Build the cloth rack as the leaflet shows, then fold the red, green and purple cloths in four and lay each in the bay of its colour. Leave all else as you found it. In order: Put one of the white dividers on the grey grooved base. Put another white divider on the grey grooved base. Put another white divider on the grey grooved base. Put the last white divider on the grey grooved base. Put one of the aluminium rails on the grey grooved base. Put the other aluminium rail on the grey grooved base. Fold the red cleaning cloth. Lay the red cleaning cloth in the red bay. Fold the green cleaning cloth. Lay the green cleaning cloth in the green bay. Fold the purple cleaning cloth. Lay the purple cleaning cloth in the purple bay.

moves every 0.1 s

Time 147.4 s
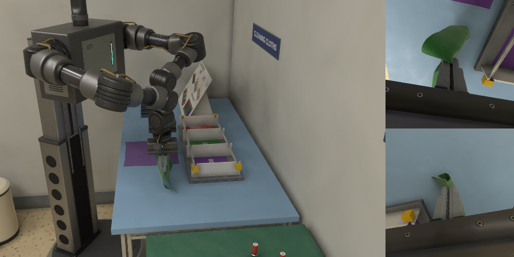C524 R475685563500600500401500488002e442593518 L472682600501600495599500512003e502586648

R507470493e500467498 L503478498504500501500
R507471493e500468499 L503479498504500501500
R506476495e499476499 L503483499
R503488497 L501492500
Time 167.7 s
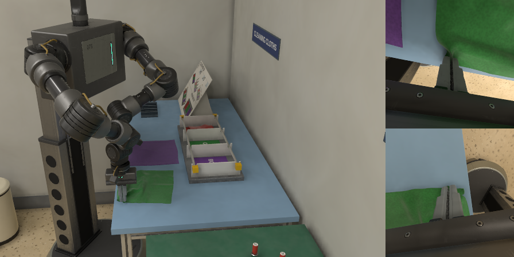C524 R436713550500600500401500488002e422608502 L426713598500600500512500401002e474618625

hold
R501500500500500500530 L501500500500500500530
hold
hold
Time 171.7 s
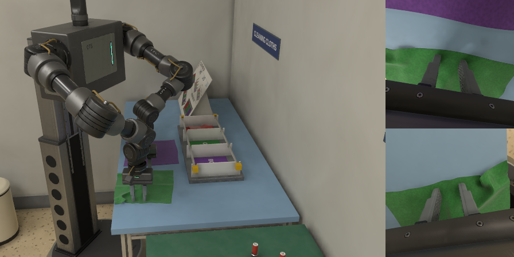C524 R451715554500600499400500498032e430609509 L450715605500600500600500503032e490616640

R500502500500500500490 L500502500500500500490
R500502500501500500490 L500502500500500500490
R500502500501500500490 L501502500500500500490
R500502499500500500490 L501502500500500500490
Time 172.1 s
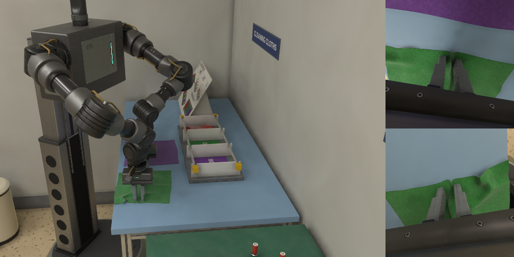C524 R451714554500600500400500498013e430609509 L450715605500600500600500503013e490616640

R500502499500500500495 L501502500500500500495
hold
R499502500500500501503 L500502501500500500503
hold
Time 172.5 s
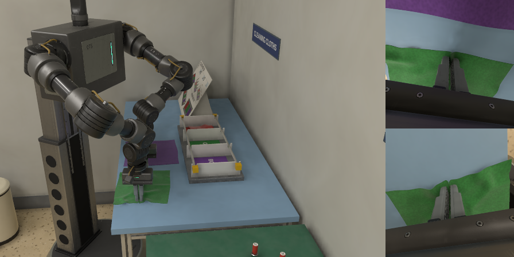C524 R451714554500600500400500498005e430609509 L450715605500600500600500503005e490616640

hold
hold
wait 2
R500502500500500500495 L501502500500499501495
hold
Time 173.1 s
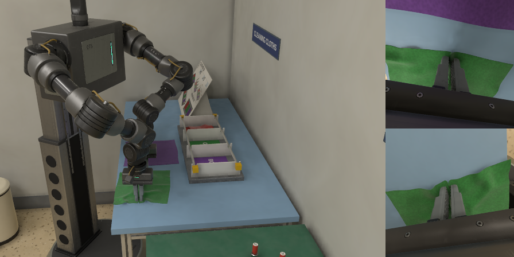C524 R451714554500600500400500498006e430609509 L450715605500600500600500503007e490616640

L500502500500500500500
hold
hold
hold
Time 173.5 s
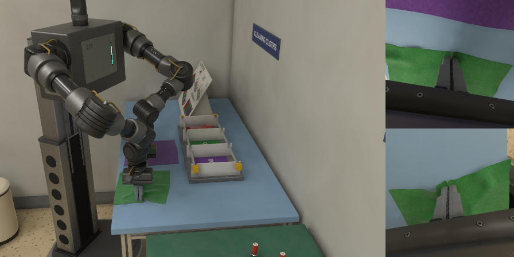C524 R451714554500600500400500498002e430609509 L450715605500600500600500503002e490616640

R500499499 L500499501e500496498
R500494499 L500494501
R504484500 L503484500500499500500
R511474502500499500500 L508475501500498500500
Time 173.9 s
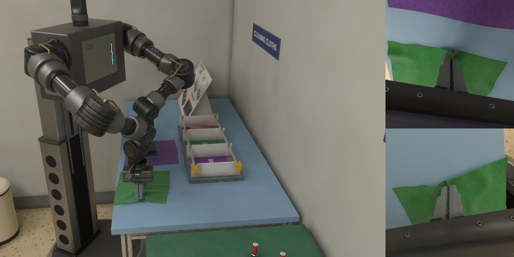C524 R452710554500600500400500498002e430607508 L451710605500600500600500504002e491613640

R517469503500497500500 L514470503500498500500
R523468504500497500500 L519469504500498500500
R526469504500497500500 L521470503501497500500
R528471503500497500500 L522471502
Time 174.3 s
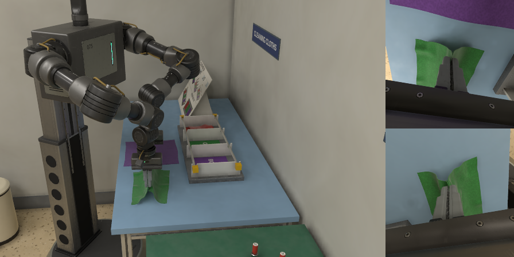C524 R460699555500600500400500494002e434598510 L458699606500600500600500507002e497603643

R528471503500497500500e514474511 L523471503500498500500
R528470503500497500500e514475512 L523470503500498500500e514472516
R529470504500497500500 L523471504500497500500e511473514
R528471504500497500500 L523471503500497500500e510474515
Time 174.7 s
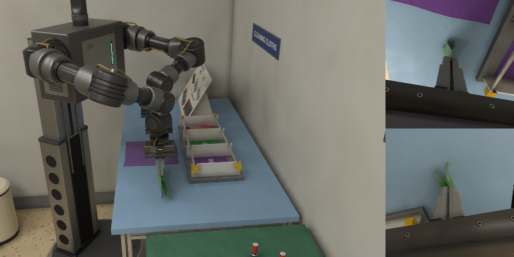C524 R474685556500600500401500490002e439588514 L468685607500600500599500511002e502592649

R522477503 L518477502e507479511
R511489501500499500500 L510488501
hold
hold
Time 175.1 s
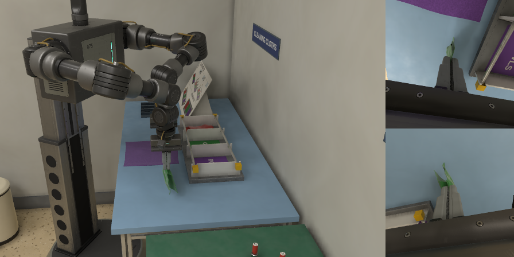C524 R478681557500600500401500488002e442584517 L472681607500600500599500512002e504586652

R499500500
hold
hold
hold
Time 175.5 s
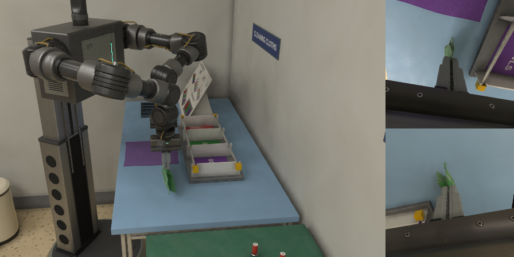C524 R478681557500600500401500488002e442583517 L472681607500600500599500512002e504587652

hold
hold
hold
hold
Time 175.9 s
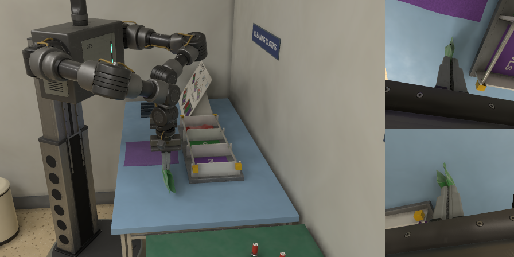C524 R478681557500600500401500488002e442584517 L472681607500600500599500512002e504587652

hold
hold
hold
hold
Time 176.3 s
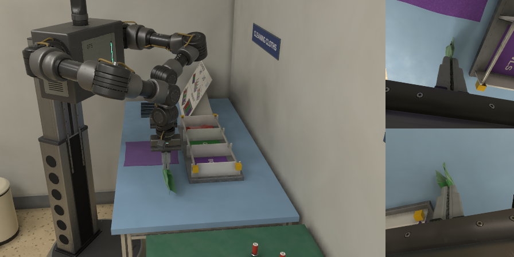C524 R478681557500600500401500488002e442584517 L472681607500600500599500512002e504587652

hold
hold
R494510499 L493510499
R487520498 L486520498
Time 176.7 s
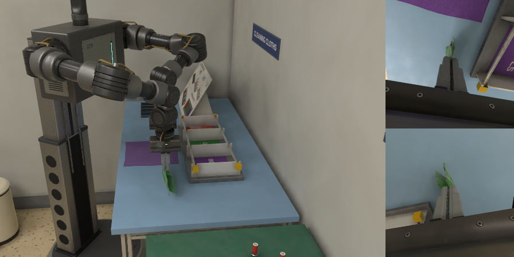C524 R477682557500600500401500488002e442584516 L471682607500600500599500512002e504588652

R482526497 L482526498
R482524497 L482525497
R481524497 L481524498
R479523498 L479522498
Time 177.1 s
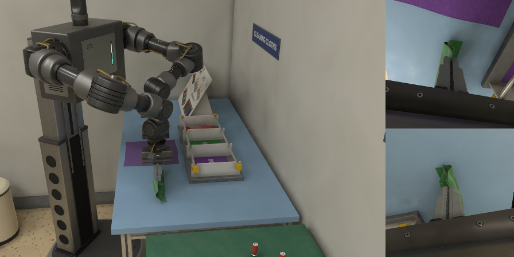C524 R469693555500600500401500488002e439592513 L463694606500600500599500512002e500597647

R478522498 L478522497
R477522497 L477522497
R477522497 L477521497
R477521497 L478521497
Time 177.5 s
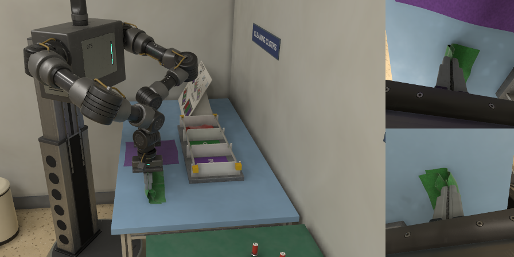C524 R459703554500600500401500488002e435599510 L454703605500600500599500512002e495606642

R478521497 L478521497e486517487
R480520498e492513495 L480520498
R481519498 L481519498
R484517498 L484517498
